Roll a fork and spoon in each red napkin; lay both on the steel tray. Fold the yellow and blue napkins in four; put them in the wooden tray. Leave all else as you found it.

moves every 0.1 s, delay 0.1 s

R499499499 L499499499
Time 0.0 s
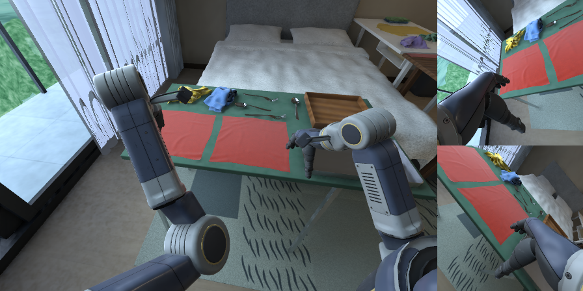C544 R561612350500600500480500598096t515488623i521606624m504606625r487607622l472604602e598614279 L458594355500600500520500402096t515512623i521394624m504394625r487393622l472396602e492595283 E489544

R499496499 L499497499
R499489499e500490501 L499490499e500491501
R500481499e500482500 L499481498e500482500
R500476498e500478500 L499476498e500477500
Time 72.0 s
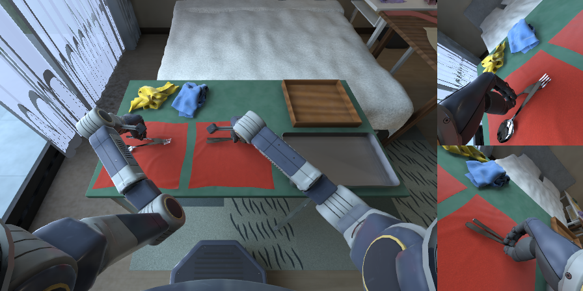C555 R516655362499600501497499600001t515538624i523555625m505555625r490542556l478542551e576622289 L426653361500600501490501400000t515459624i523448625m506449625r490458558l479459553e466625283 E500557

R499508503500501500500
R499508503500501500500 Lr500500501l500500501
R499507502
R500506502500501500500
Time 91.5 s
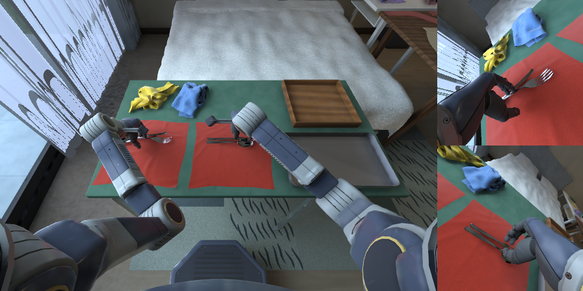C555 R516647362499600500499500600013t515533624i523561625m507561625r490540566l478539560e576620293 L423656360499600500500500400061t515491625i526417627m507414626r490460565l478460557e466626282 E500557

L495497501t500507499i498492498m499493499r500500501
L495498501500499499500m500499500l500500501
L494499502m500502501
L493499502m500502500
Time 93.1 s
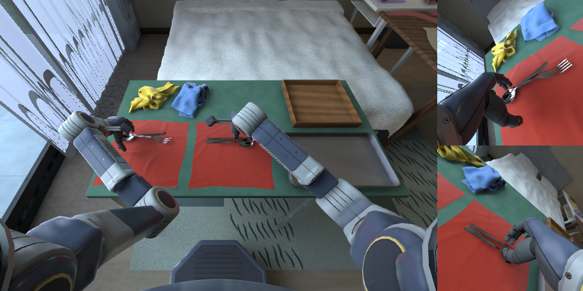C555 R516647362500600500499500600013t515533624i523561625m507561625r490540566l478539560e576620292 L412654359500600500501500400075t515498624i524409625m506409625r490460566l479461559e462624288 E500557

L496503501e502503494
L497502501
L498502502
hold
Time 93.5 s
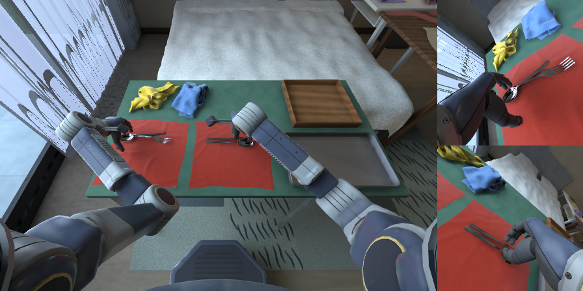C555 R516647362500600500499500600013t515533624i523561625m507561625r490540566l478539560e576620292 L410654359500600500501500400075t515498624i524409625m506409625r490460566l479461559e462624289 E500557

hold
L499503502
L499505502
L499507501
L500508501
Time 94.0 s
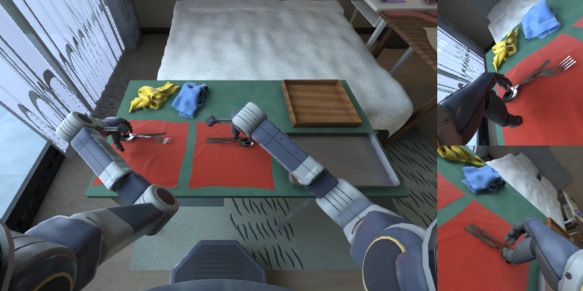C555 R516647362500600500499500600013t515533624i523561625m507561625r490540566l478539560e576620292 L410655359500600500501500400075t515498624i524409625m506409625r490460566l479461559e462624288 E500557

L500509502
L499509502
L499510502
L499510502
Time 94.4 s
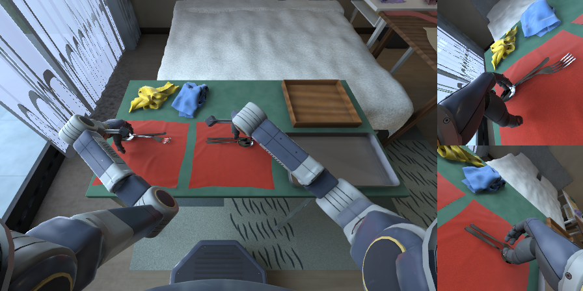C555 R516647362500600500499500600013t515533624i523561625m507561625r490540566l478539560e576620293 L410658359500600500501500400075t515498624i524409625m506409625r490460566l479461559e462624287 E500557

L499508504
L499506506
L500505508
L500505509
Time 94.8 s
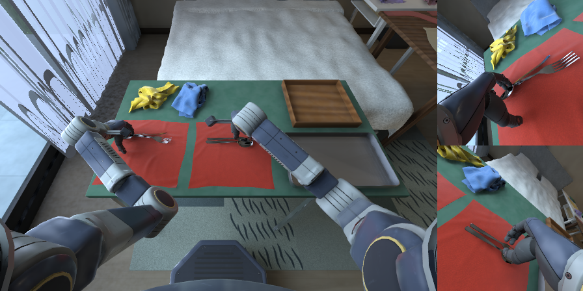C555 R516647362499600501499499600013t515533624i523561625m507561625r490540566l478539560e576620293 L410659361500600500501500400075t515498624i524408625m506409625r490460566l479461559e462624288 E500557

L499504509
L499502510
L500501510
L500502509
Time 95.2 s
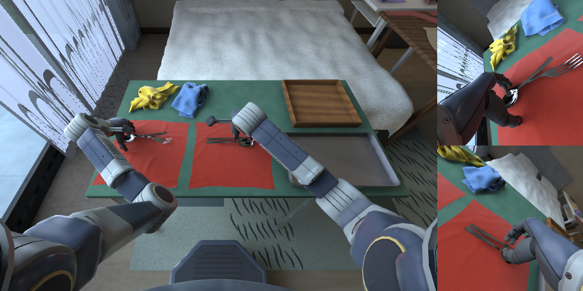C555 R516647362500600500499499600013t515533624i523561625m507561625r490540566l478539560e576620292 L410659364500600500501500400075t515498624i524409625m506409625r490460566l479461559e461623290 E500557

L499503508
L499502508
L499502507
L500503505
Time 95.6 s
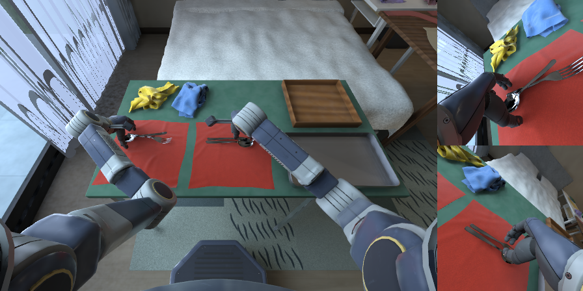C555 R516647362500600500499500600013t515533624i523561625m507561625r490540566l478539560e576620292 L410659366500600500501500400075t515498624i524409625m506409625r490460566l479461559e461622292 E500557

L500503504
hold
L499502502
hold
L499501502
L500496502
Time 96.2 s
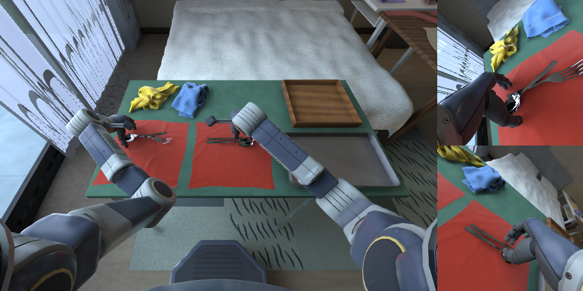C555 R516647362500600500499500600013t515533624i523561625m507561625r490540566l478539560e576620292 L410659367500600500501500400075t515498624i524409625m506409625r490460566l479461559e461622292 E500557

L500490502
L500487502
L500487502
L499493502
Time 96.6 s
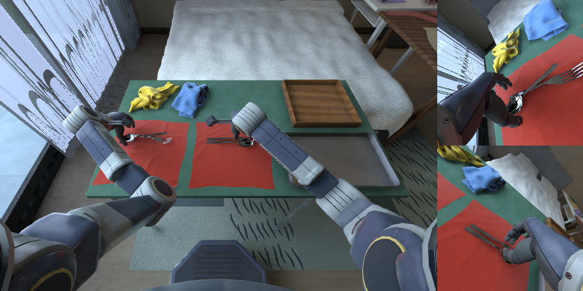C555 R516647362500600500499500600013t515533624i523561625m507561625r490540566l478539560e576620292 L410654367500600500501500400075t515498624i524409625m506409625r490460566l479461559e461621294 E500557

hold
hold
hold
R502502504t500491500i500509500m500508500 L505501503t500491500i500509500m500509500
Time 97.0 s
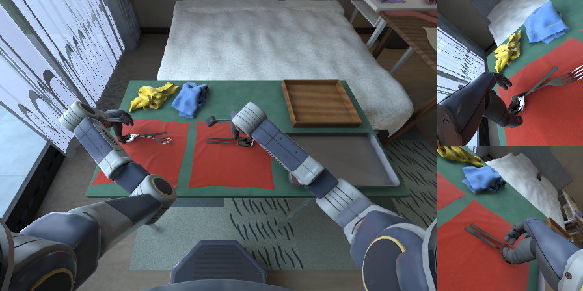C555 R516647362500600500499500600013t515533624i523561625m507561625r490540566l478539560e576620292 L410653367500600500501500400075t515498624i524409625m506409625r490460566l479461559e461620294 E500557

R505501506499500500500 L510499505499499500500t500487500i500513500m500512500e510504492
R508501509t500493500 L516497507t500488500i500512500m500512500e512503492
R510501511499500500500 L521496508499500500500t500489500i500512500m500512500
R512501513499499499500 L525495509499500500500t500490500i500510500m500511500
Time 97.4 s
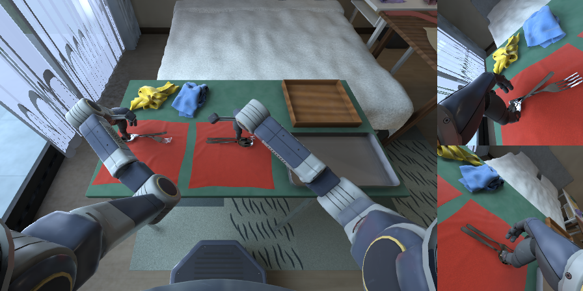C555 R519646364499600499499501600029t515524624i523569625m507569625r490540566l478539560e577619293 L417650368500600499501499400046t515484624i524423625m506423625r490460566l479461559e464620293 E500557

R513501514499499499500 L528494510t500491500i500505500m500505500
R513501514498500500500 L530493511499500500500t500498500i500504500m500504500
R514501515 L530494511498500500500i500501500m501500500
R514501515499500500500 L530494511t500497499i500503499m500503499r500500499
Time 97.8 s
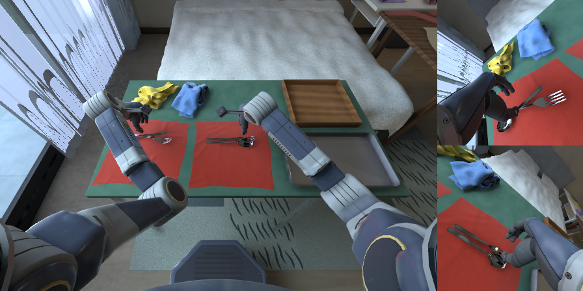C555 R525645370500600497499503600030t515524624i523570625m507569625r490540566l478539560e579617295 L430647372500600497501497400033t515478624i524430625m506430625r490460566l479461559e469619292 E500557

R513501514 L530495511t500498500i500501500m500501500r499500500
R513502513499500500500 L530497511499500500500t500497500i500501500m500501500r499500500e515501490
R512503513 L530499510t500494499i500503500m500503500r500499498l500500498e516501489
R511504512499499499500 L531502510t500500501i500499500m500500501r501500500l500500501
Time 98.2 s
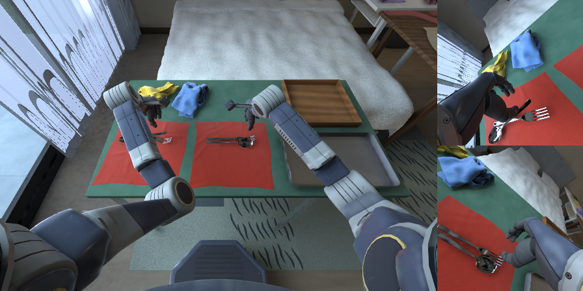C555 R531645375500600496499504600030t515524624i523570625m507569625r490540566l478539560e580615296 L443644376500600496501496400028t515474624i524432625m506432625r490460565l479461559e474618292 E500557

R511505511499499499500 L531504509499499500500t500501500m500499500r500500501l500500501
R510505510 L531505509m500498500l500500501
R510505511 L531505510t500501500
R510505511 L531506510
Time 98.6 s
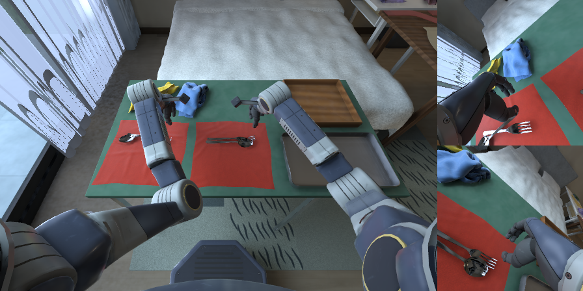C555 R536646378500600495498505600030t515524624i523570625m507569625r490540566l478539560e581614297 L457645379500600496502496400030t515475624i524430625m506431625r490460566l478461560e478617290 E500557

R510506511499500500500 L531506509
R510506511 L532506509499500500500
R509506511 L531506509
R509507510 L530508509e512500488
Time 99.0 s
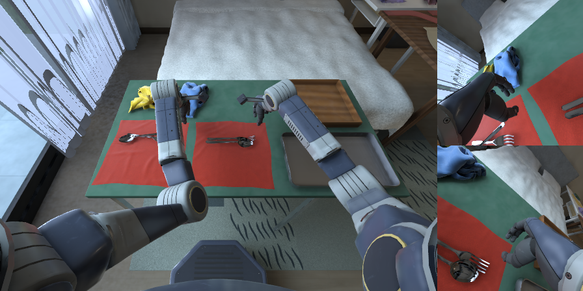C556 R540648382500600495498505600030t515524624i523570625m507569625r490540566l478539560e582612298 L470647382499600495502495400030t515475624i524430625m506431625r490460566l478461560e482615290 E500557

R508509508 L527510509
R507513507 L521515506
R505516505 L515518505
R502514504e507507488 L510517504
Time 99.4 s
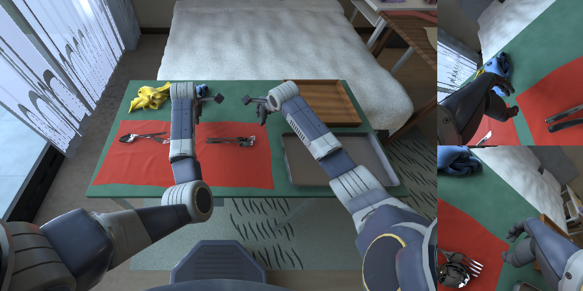C556 R544652384500600495498505600030t515524624i523570625m507569625r490540566l478539560e582613298 L480652384500600495502495400030t515475624i524430625m506431625r490460566l478461560e484614289 E500557

R501512503 L506514503
hold
R499504502
hold
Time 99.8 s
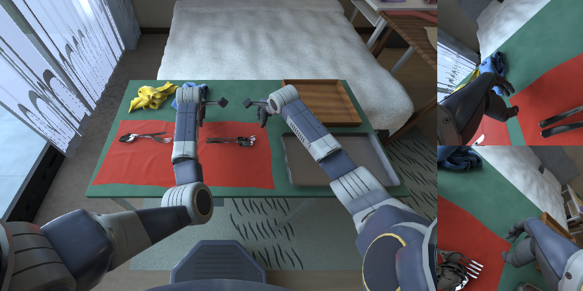C556 R544654384500600495498505600030t515524624i523570625m507569625r490540566l478539560e583613297 L482654384500600495502495400030t515475624i524430625m506431625r490460566l478461560e484615289 E500557

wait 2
R499504503 L500505503
R499505503 L500506503
R499507503 L499507503
R499508503 L499508503
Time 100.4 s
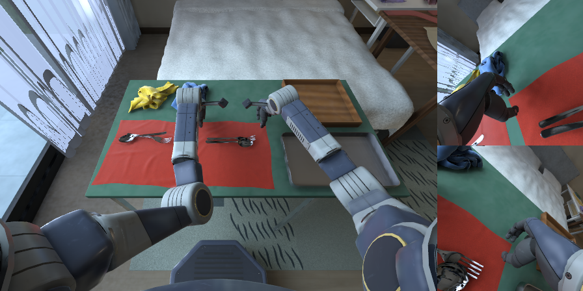C556 R544655384500600495498505600030t515524624i523570625m507569625r490540566l478539560e582613297 L482655384500600495502495400030t515475624i524430625m506431625r490460566l478461560e483615289 E500557

R499509503 L500510503
R499510503 L500510503
R499510502 L500509503
R499508502 L500509503
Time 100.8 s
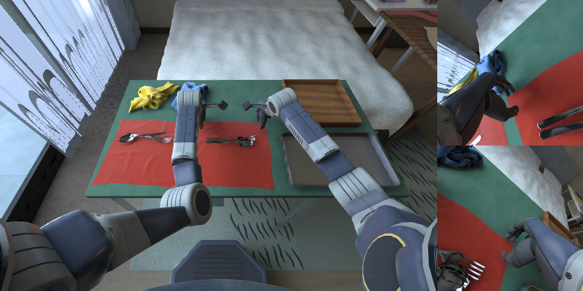C556 R544658384500600495498505600030t515524624i523570625m507569625r490540566l478539560e582614297 L482658384500600495502495400030t515475624i524430625m506431625r490460566l478461560e483615288 E500557

R499507503 L500508503
R499506503 L499506503
R499505503499500500500
hold
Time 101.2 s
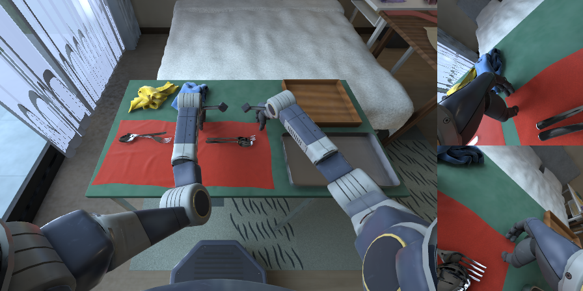C556 R544660384500600495498505600030t515524624i523570625m507569625r490540566l478539560e581614297 L482660384500600495502495400030t515475624i524430625m506431625r490460566l478461560e482616288 E500557

L500503503
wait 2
R500504502 L500504503
R500505502
R499506502 L500505503
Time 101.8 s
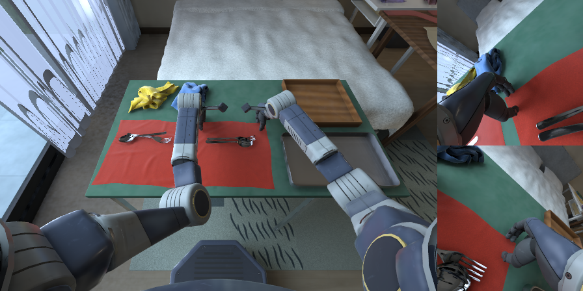C556 R544660384500600494499506600030t515524624i523570625m507569625r490540566l478539560e581614297 L482660384500600495502495400030t515475624i524430625m506431625r490460566l478461560e482616288 E500557

R499506502
R499507502 L499505503
hold
R499507502i501500500 L500506503499500500500
Li500500501
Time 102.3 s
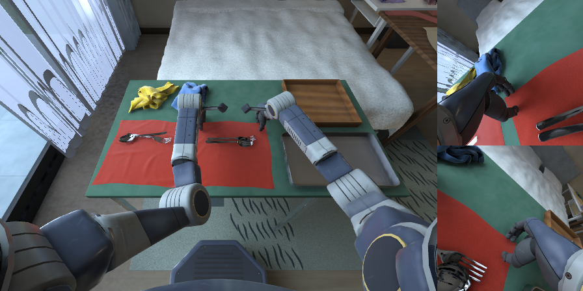C555 R544660385500600495499505600029t515524624i524569625m507569625r490540566l478539560e581614297 L482660385500600495502495400030t515475624i523431625m506431625r490460566l478461560e482616289 E500557

hold
R499507502m500501501 L500507502
Ri500501501
L500507502
Rm499502501
hold
Li501498500
hold
Rt500504500i500496500m500497500 Lt500495500i500504500m500504500
R499507501t500505500i500495500m500495500 L500506501
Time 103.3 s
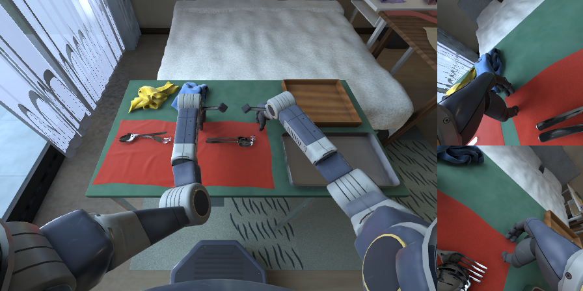C555 R544660385500600495499505600028t515525624i523568625m506568625r490540566l478539560e581614297 L482660385500600496502496400028t515475625i524432625m506431625r490460566l478461560e482616289 E500557

R499507500t500505500i500495500 L500506500t500495500i500505500m500504500
R500507499t500505500i500495500m500495500 L500507499t500495500i500505500m500505500
R500507498t500504500i500496500m500496500 L500506499t500496500i500505500
Rt500504500i500496500m500496500 L500506499t500495500i500504500m500504500
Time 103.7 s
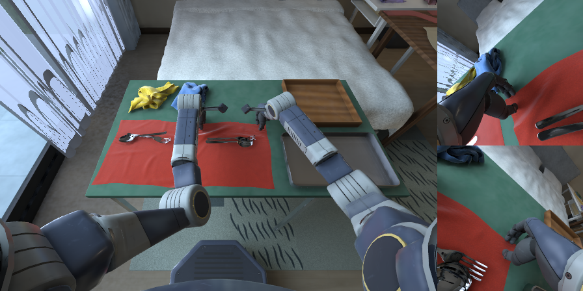C555 R544661384500600495499505600014t515531624i523560625m506561625r490540566l478539560e581615296 L482660384500600495502495400015t515468625i524439625m506438625r490460566l478461560e482616288 E500557

R499506499t500504500i500496500m500496500 L500506500t500495500i500505500m500505500
R499506499t500505500i500496500m500496500 L500506500t500495500i500504500
R500506499t500505500i501497501m500496501 L500506499t500495500i500504500m500505500
R500506499t500505500i501497501m500496501 L500506499t500495500i500504500m500504500
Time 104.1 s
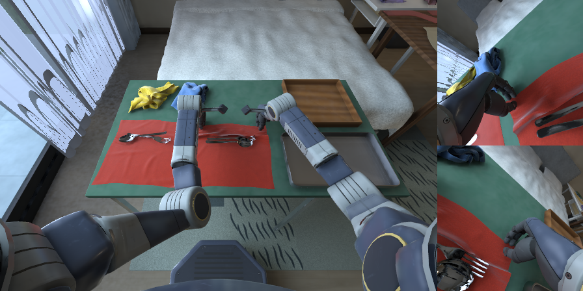C555 R544661383500600495499505600004t515536624i523555625m506556625r490540566l478539560e582615295 L482661383500600495502495400003t515462625i524445625m506443625r490460566l478461560e482617287 E500557

Rt500505500i500496500m500496500 L500505499t500495500i500504501m500504501
R499507499t500505500i500494500m500495500 L500506499t500494500i500504501m500504501
Rt500505500i500495499m500495500 Lt500494500i500505499m500505500
R499506500t500506500i500496499m500496500 Li500505498m500506499
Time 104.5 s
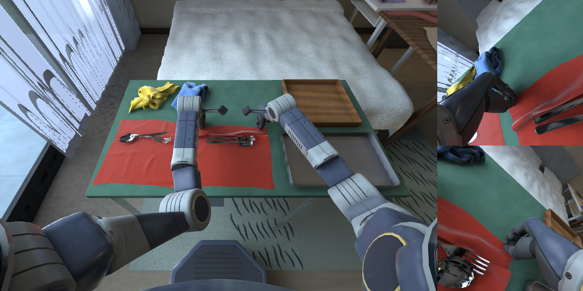C555 R544661382500600495499505600000t515541625i524550625m506550625r490540566l478539560e582616294 L482660382500600495502495400000t515458625i524450626m506448626r490460566l478461560e482617286 E500557

R499507501m500496500 L500506501t500494498i499504499m500503499
Rt501506498m500498499 Lt502481493i497508497m499509496r500500498l501500498
Rt502518494i497491497m499492496r500500498l501501498 Lt503471488i496512494m498513493r500500497l501500497
Rt503527488i495487494m499488493r500500497 Lt503470487i495514494m498513493
